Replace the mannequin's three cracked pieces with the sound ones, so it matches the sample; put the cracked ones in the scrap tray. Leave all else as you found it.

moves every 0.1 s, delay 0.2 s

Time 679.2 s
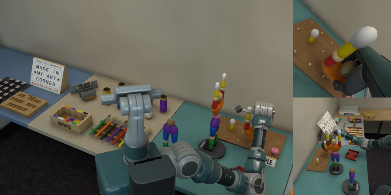C534 R627769575502600500534500594039t515520624i521574626m504574625r488573622l472571610e596759485

R499499500
hold
hold
R497500500501499501500
R495501501501499502500
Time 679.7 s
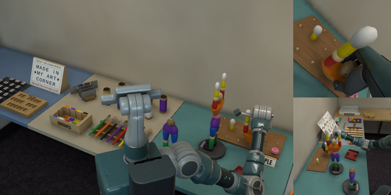C534 R627771575502600499534500594039t515520624i521574626m504574625r488573622l472571610e595762483

R494502501501500502500
R495502501
R496501501
R497501500
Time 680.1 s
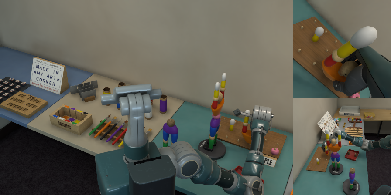C534 R625772576500600500533500594039t515520624i521574626m504574625r488573622l472571610e594762484

R498501500
R499502499
R500502499
R500502498
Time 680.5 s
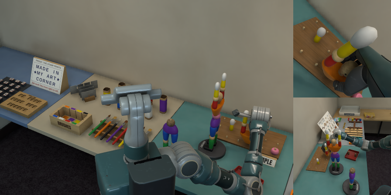C534 R624773577500600501533500594039t515520624i521574626m504574625r488573622l472571610e594763484

R499501499
R499500499
hold
Rt501520495i499488497r501498500
